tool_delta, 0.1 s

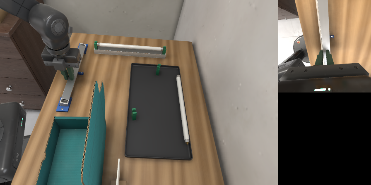R -225 527 453, -1 100 0, 100 1 -2, 10. Camera 567, 6 80 59, 100 -7 0

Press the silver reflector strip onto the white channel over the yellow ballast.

R500500514500500500499
